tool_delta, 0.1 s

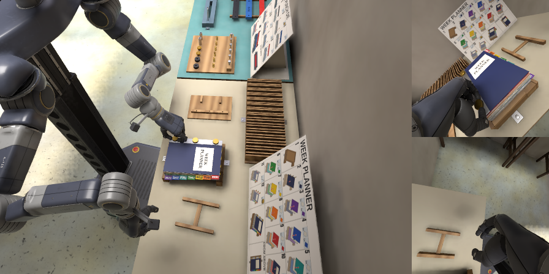R -196 770 225, 34 82 46, -48 57 -66, 29, tips 14 25 124, 23 68 126, 7 69 125, -10 40 66, -22 39 59. L -160 868 556, 0 100 -1, -95 1 31, 9, tips 17 -29 106, 18 -63 108, 6 -44 74, -10 -40 66, -21 -39 59. Base. Camera 956, -4 84 55, 100 5 0

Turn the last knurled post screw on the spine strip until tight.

R500499500500500500499t500500500i500500500m500500500r500500499l500500500 L499500501499499532491t501487495i502513493m500500498r500500498l500500497 B500500500
